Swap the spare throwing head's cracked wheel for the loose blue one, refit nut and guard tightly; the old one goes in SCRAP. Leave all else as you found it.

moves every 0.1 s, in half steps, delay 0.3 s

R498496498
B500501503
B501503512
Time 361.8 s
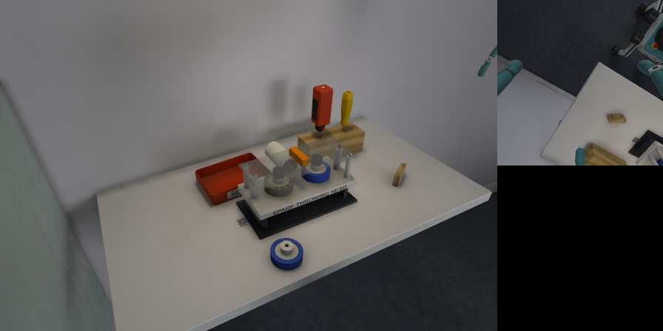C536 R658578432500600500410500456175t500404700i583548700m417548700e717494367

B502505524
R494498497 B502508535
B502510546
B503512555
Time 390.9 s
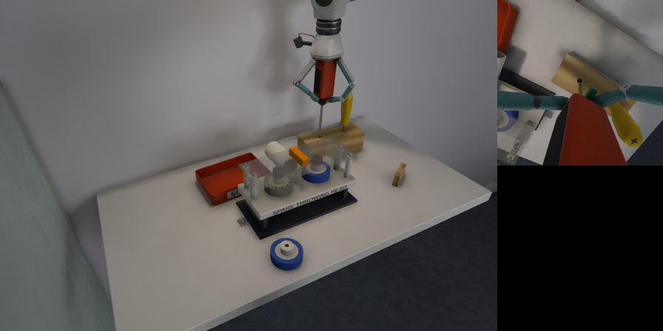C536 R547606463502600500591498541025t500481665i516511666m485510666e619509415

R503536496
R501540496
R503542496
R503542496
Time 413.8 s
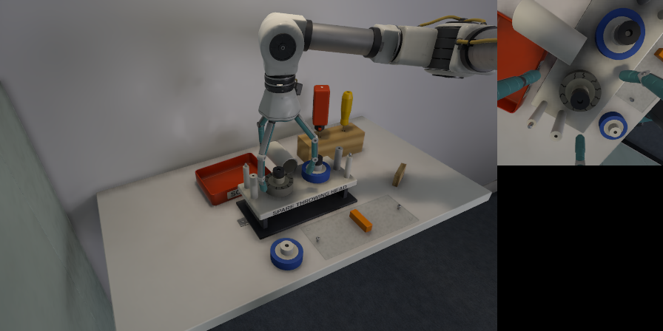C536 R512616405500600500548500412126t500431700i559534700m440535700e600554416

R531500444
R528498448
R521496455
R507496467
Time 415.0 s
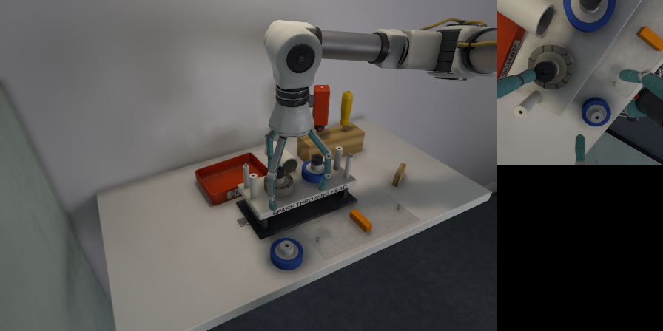C536 R516616389500600500548500412128t500427699i560534700m440535700e601555415

R529498492t500509501
R528498500t500494500
R523496506t500488499
R519496511t500487499
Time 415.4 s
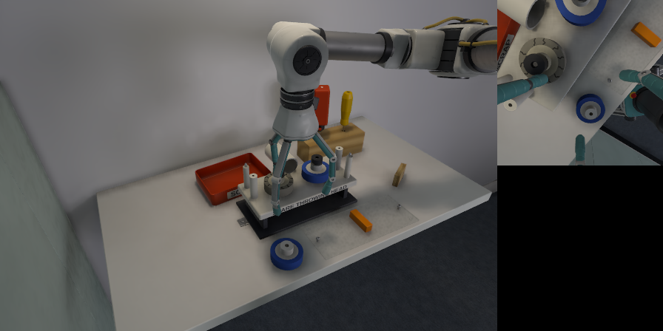C536 R520616386500600500548500412117t500444700i560534700m440535700e603553415

R513496518t500480497
R509498524t500472496
R500498528t500471495
R490498529t500471495
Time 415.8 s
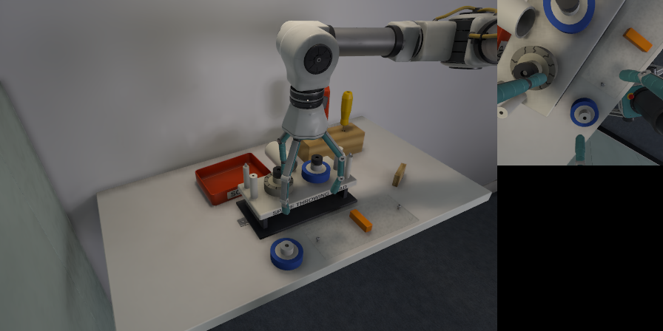C536 R524616387500600500548500412121t500438700i560534700m440535700e607549416

R478496523t500477495
R482496513t500505501
R483496506t500519504
R480496501t500520504
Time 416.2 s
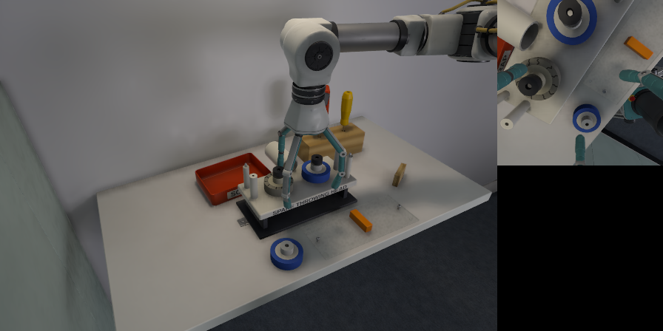C536 R523616392500600500547500412141t500407695i560534700m440535700e608547416

R477496494t500512502
R477496489t500505501
R482496483t500506501
R487498480t500508501
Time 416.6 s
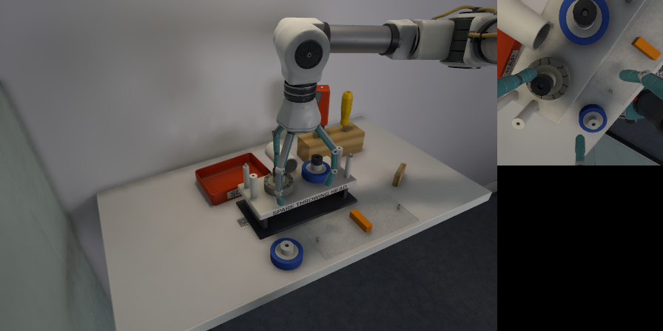C536 R520616394500600500548500412128t500427699i560534700m440535700e605551416

R491498476t500509501
R500498472t500510500
R506498471t500510500
R514498474t500511500
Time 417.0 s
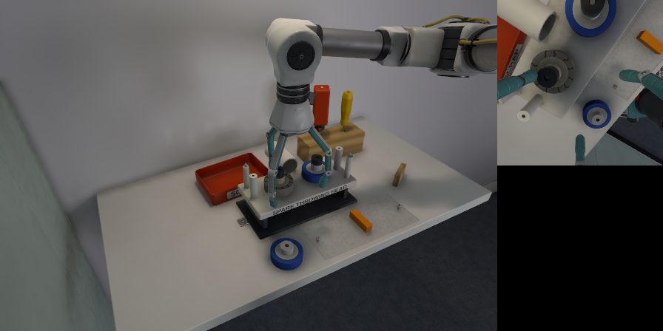C536 R517616391500600500547500412126t500430700i560534700m440535700e601554415

R522496477t500510500
R526496486t500506501
R527498492t500496501
R528498502t500486500
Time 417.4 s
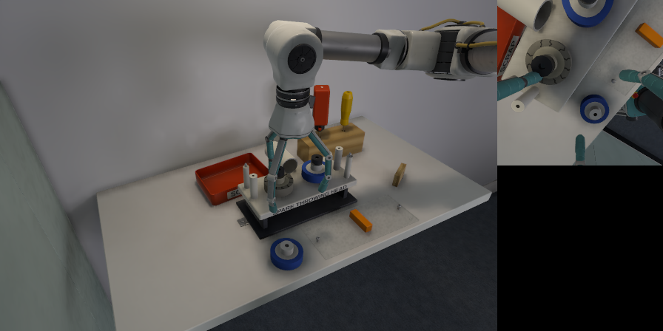C536 R517616387500600500549500413121t500438699i560534700m440535700e601555415

R527498508t500479499
R524498518t500474496
R517500525t500471495
R507500531t500474495
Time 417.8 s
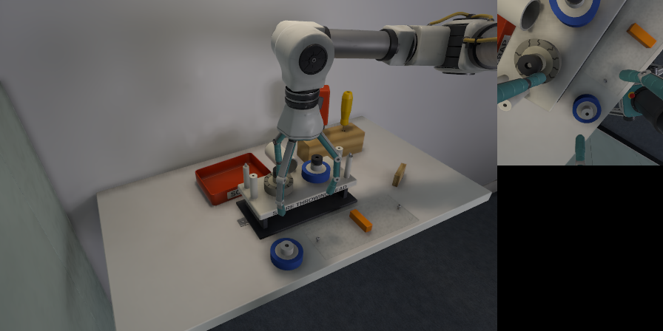C536 R521616386500600500549500413122t500437701i560534700m440535700e605551416

R501498536t500475495
R490500537t500477495
R479498529t500479494
R480498515t500503499
